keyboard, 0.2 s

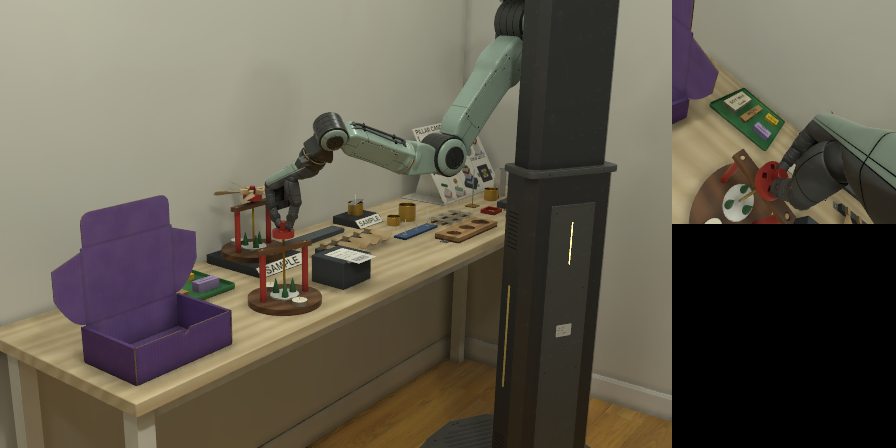R -123 529 1912, 0 100 0, -82 0 58, 2, tips 20 42 149, 21 71 150, 8 54 76, -13 52 67. Base. Camera 735, 0 27 96, 100 0 0

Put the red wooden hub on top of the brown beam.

> f2 x2
